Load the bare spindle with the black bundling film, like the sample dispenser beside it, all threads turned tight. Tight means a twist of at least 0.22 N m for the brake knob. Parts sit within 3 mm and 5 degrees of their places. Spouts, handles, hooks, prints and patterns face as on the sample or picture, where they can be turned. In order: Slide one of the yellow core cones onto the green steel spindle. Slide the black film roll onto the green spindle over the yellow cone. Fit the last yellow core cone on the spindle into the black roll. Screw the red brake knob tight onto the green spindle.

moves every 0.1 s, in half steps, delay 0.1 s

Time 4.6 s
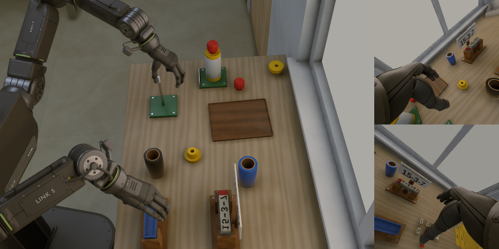C551 R460732375500600500598500478080t513490603i518589604m503590605r489590602l476588586e376690334 L469745483493597478403499526058t513495605i520425605m505424605r491466555l482467550e385693537

L547626433476500504500
L546628435476500504500
L543630441476498504500
L539630445478498505500
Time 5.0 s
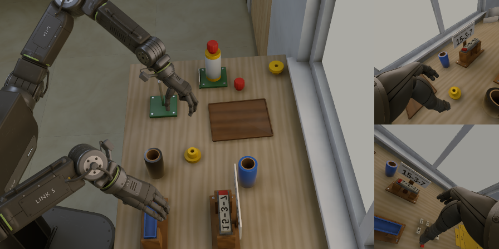C551 R460732375500600500598500478080t513490603i518589604m503590605r489590602l476588586e376690334 L477765472490593466404499527061t513497605i520424605m505424605r492466556l482467550e400699533

L528622458481498502500
L521608470486498502500
L510582483
L504556491494498499500
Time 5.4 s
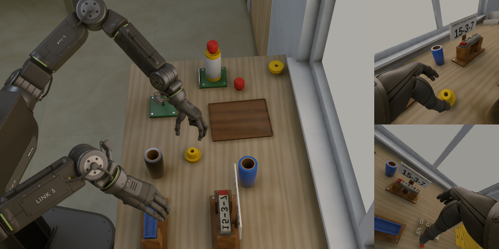C551 R460732375500600500598500478080t513490603i518589604m503590605r489590602l476588586e376690334 L482785464487589456403499526061t513497605i520424605m505424605r492466556l482467550e412711529

L499530497
hold
L498502499
hold
